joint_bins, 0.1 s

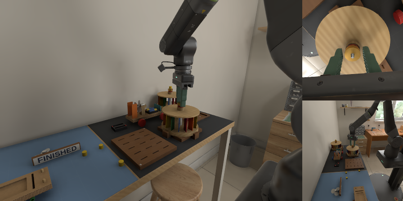R joints 10 34 95 0 51 -71, 492 -143 933, 0 0 -100, 88 -48 0, 38. Torso joints 458. Base. Camera 93 339 1117, 75 -60 -28, -63 -78 0

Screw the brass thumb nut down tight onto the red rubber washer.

128 128 128 128 128 85 88 128 128 128 128
